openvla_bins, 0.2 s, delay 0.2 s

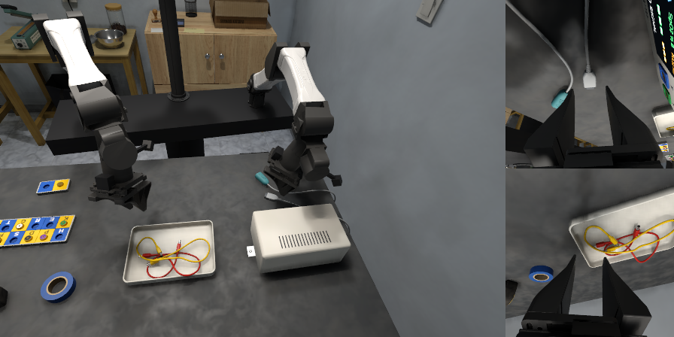R -280 90 656, -2 93 37, 97 10 -20, 34. L 95 57 792, -42 57 70, -26 67 -70, 40. Camera 657, 8 -70 -71

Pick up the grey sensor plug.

128 128 128 128 128 128 116 119 135 139 129 116 131 126
